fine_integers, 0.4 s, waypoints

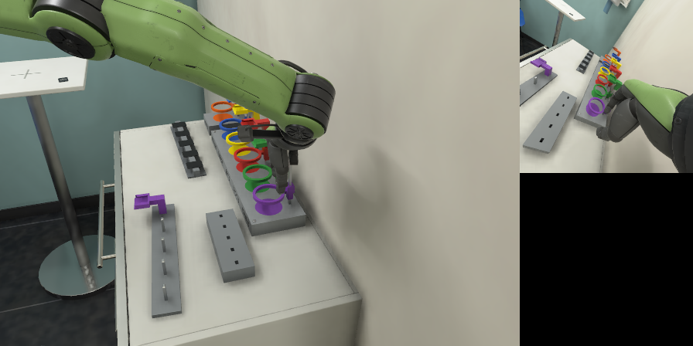R 292 -677 181, 6 2 -100, 88 48 6, 19, tips 15 23 124, 16 71 126, 6 44 74, -10 40 66. Base. Camera -311 -878 602, 78 31 -54, 36 -93 0
29249,-67738,18064,15840,26663,781,1928,1505,2310,12424,1565,7110,12583,629,4364,7408,-978,4035,6599,0,0,0

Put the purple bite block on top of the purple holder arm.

31228,-52412,12013,13993,30082,2506,1944,1517,2288,12427,1560,7093,12579,623,4373,7427,-982,4060,6584,3,0,-1
